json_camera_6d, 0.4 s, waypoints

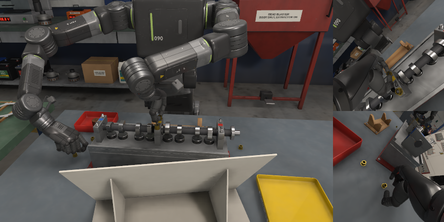R -340 152 874, 3 86 50, 99 4 -13, 23, tips 16 21 106, 17 73 108, 7 43 74, -10 40 66, -22 39 59. L -26 27 796, 2 86 51, -30 49 -82, 3, tips 18 -33 106, 19 -57 108, 6 -45 63, -10 -43 56, -22 -41 51. Base. Camera 582, -2 -86 -50
{"right": {"position": [-0.340, 0.152, 0.874], "rotation": [0.128, -0.501, 0.856, 0.991, 0.038, -0.126], "gripper": 0.023, "thumb": [0.016, 0.021, 0.106], "index": [0.017, 0.073, 0.108], "middle": [0.007, 0.043, 0.074], "ring": [-0.010, 0.040, 0.066], "little": [-0.022, 0.039, 0.059]}, "left": {"position": [-0.026, 0.027, 0.796], "rotation": [0.955, 0.136, -0.264, -0.296, 0.491, -0.819], "gripper": 0.003, "thumb": [0.018, -0.033, 0.106], "index": [0.019, -0.057, 0.108], "middle": [0.006, -0.045, 0.063], "ring": [-0.010, -0.043, 0.056], "little": [-0.022, -0.041, 0.051]}, "base": [0.000, 0.000, 0.000]}

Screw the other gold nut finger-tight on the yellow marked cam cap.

{"right": {"position": [-0.340, 0.152, 0.875], "rotation": [0.128, -0.501, 0.856, 0.991, 0.039, -0.126], "gripper": 0.023, "thumb": [0.016, 0.021, 0.106], "index": [0.017, 0.073, 0.108], "middle": [0.007, 0.043, 0.074], "ring": [-0.010, 0.040, 0.066], "little": [-0.021, 0.040, 0.059]}, "left": {"position": [-0.025, 0.027, 0.797], "rotation": [0.798, 0.282, -0.533, -0.602, 0.417, -0.681], "gripper": 0.000, "thumb": [0.019, -0.041, 0.103], "index": [0.020, -0.048, 0.103], "middle": [0.006, -0.045, 0.063], "ring": [-0.010, -0.044, 0.056], "little": [-0.021, -0.041, 0.051]}, "base": [0.000, 0.000, 0.000]}
